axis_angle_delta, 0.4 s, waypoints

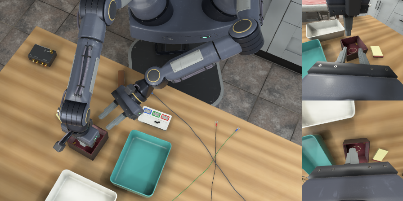R 607 -416 96, 0 0 -100, -58 -81 1, 0. L 538 -340 97, 44 -79 -42, -87 -49 0, 36. Base. Camera 1132 -274 1402, -45 6 -89, 9 100 2

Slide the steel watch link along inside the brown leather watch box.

right position: 0.8 1.2 -3.4
left position: 1.2 -1.3 -2.0; rotation: 0.12 0.15 0.98 0.5
base: 0.0 0.0 0.0
